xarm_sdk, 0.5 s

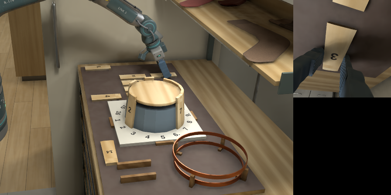R 831 231 34, 42 15 -89, -8 99 13, 38. Base. Camera 481 -1285 701, 16 87 -46, 99 -15 5
arm.set_servo_cartesian([830.9, 230.8, 33.6, 171.5, 25.3, -179.2])
arm.set_gripper_position(358)
base.move(0.0, 0.0, 0.0)

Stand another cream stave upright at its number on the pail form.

arm.set_servo_cartesian([778.6, 210.5, 50.1, 165.0, 25.0, -187.0])
arm.set_gripper_position(260)
base.move(0.0, 0.1, 0.0)
